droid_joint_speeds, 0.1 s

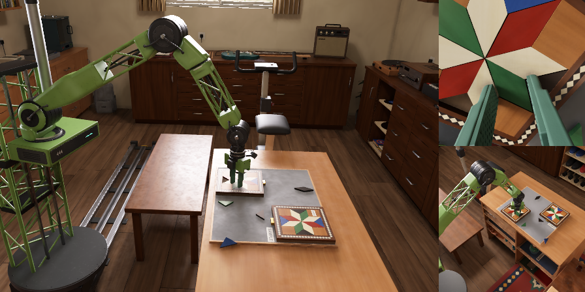R joints -7 55 94 0 31 -52, 922 111 28, 0 0 -100, 86 -51 0, 34. Torso joints 687. Base. Camera 1243 -1199 831, -27 87 -42, 95 30 2

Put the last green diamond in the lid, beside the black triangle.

[0.01, -0.08, 0.02, 0.00, 0.06, -0.01, 0.57, 0.000, 0.000, 0.000, 0.00]
